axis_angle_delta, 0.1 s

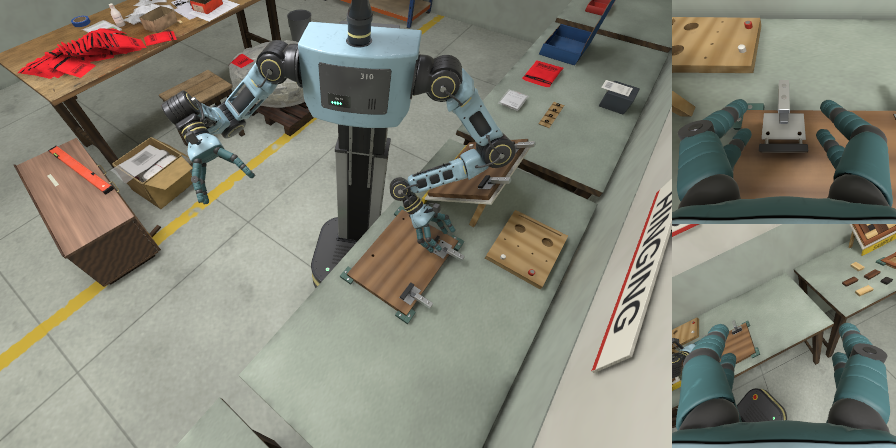R 467 -258 415, 58 63 -51, 62 -75 -22, 112, tips 19 -66 131, 19 66 131, -19 66 131, -19 -66 131. L 281 332 69, 36 73 -58, 90 -44 0, 75, tips 19 46 131, 19 -46 131, -19 -47 131, -19 47 131. Base. Camera 983 154 1067, -56 -15 -81, -21 98 -3

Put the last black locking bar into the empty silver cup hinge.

right position: 0.0 0.0 0.0; rotation: 0.99 -0.13 0.07 0.1
left position: -0.6 -1.2 0.2; rotation: 0.89 -0.45 0.00 10.4; gripper: 7.6; thumb: 0.0 0.0 0.0; index: 0.0 0.0 0.0; middle: 0.0 0.1 0.0; ring: 0.0 0.0 0.0
base: 0.0 0.0 0.0
